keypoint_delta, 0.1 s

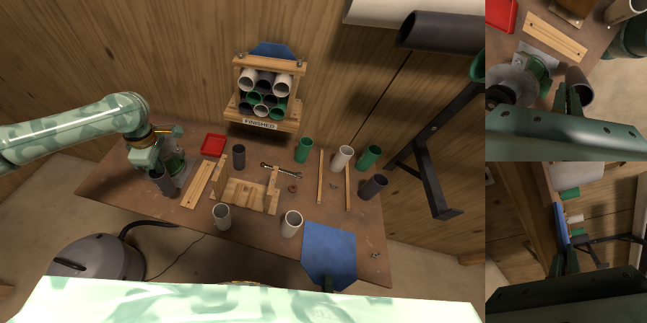R 245 661 58, 28 0 96, 0 -100 0, 6. L -242 482 328, 0 100 0, -2 0 -100, 4. Base. Head 3 54. Camera 664, 0 81 59, 100 0 0

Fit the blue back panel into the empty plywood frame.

R500498500500493500500504500 L500500500500500504500500495 B500500500 E501500
